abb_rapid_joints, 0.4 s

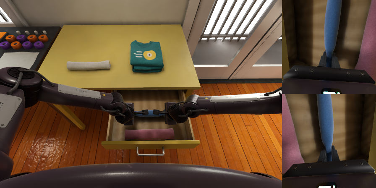R joints 71 41 -119 100 -25 -37 40, 468 -141 705, 43 11 -89, 90 1 44, 15. L joints 73 23 -121 95 -35 -40 60, 465 50 705, 44 -10 -90, -90 -1 -44, 15. Torso joints 721. Base. Head 0 56. Camera 127 -1 1419, 55 0 -83, 0 -100 0
T_ROB_R: MoveAbsJ [70.6,41.5,-119.0,100.4,-25.4,-36.9,40.4], vmax, fine, tool0;
T_ROB_R: g_MoveTo 14.6;
T_ROB_L: MoveAbsJ [73.1,23.1,-121.1,94.7,-35.0,-39.8,60.2], vmax, fine, tool0;
T_ROB_L: g_MoveTo 14.7;
Set_torso [720.6];
Set_base [0.0,0.0,0.0];
Set_head [0.0,56.1];

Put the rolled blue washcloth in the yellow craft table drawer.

T_ROB_R: MoveAbsJ [71.7,39.1,-116.7,96.6,-37.4,-26.4,47.2], vmax, fine, tool0;
T_ROB_R: g_MoveTo 9.2;
T_ROB_L: MoveAbsJ [72.4,22.3,-117.2,90.8,-43.6,-28.3,62.6], vmax, fine, tool0;
T_ROB_L: g_MoveTo 9.3;
